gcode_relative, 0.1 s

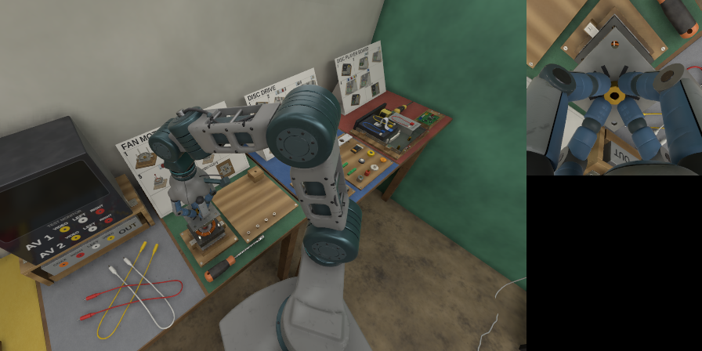R 437 172 985, 0 0 -100, -31 95 0, 17, tips 0 -18 157, 19 0 157, 0 18 157, -18 0 157. Base. Camera 13 134 1562, 62 -24 -75, -37 -93 0

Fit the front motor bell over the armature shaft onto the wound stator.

G91 G1 X0.0 Y0.1 Z-13.7 A0.0 B0.0 C0.0 S2.6
